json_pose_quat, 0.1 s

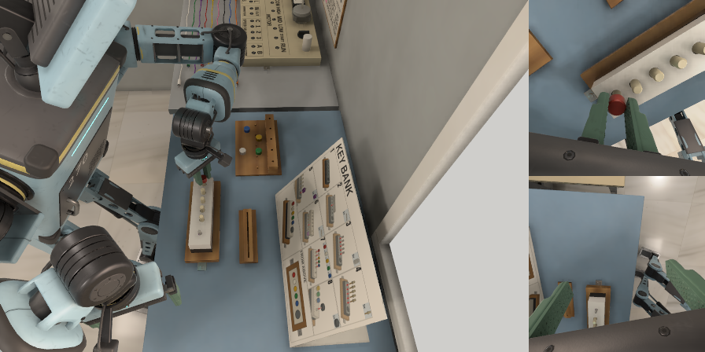R 394 -331 304, 0 -1 -100, -87 -50 0, 110. L 361 67 108, 0 -2 -100, -53 -85 1, 20. Base. Camera 609 -436 920, -9 55 -83, 98 19 2
{"right": {"position": [0.394, -0.331, 0.304], "rotation": [0.003, 0.867, -0.499, 0.004], "gripper": 0.110}, "left": {"position": [0.361, 0.067, 0.108], "rotation": [0.008, 0.962, -0.273, 0.004], "gripper": 0.020}, "base": [0.000, 0.000, 0.000]}

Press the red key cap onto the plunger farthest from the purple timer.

{"right": {"position": [0.394, -0.331, 0.305]}, "left": {"position": [0.361, 0.067, 0.102], "gripper": 0.000}}
